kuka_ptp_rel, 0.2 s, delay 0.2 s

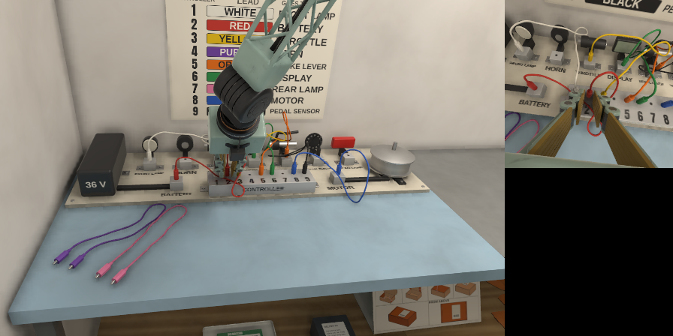R joints -53 57 94 -79 28 125, 731 672 931, 58 0 -81, 1 -100 0, 21. Torso joints 252. Base. Camera -120 771 1414, 86 -17 -49, -16 -99 6

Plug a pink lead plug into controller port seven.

PTP_REL {A1 0.05, A2 -2.28, A3 -0.18, A4 12.01, A5 -1.32, A6 -9.88}
GRIP(26.5)
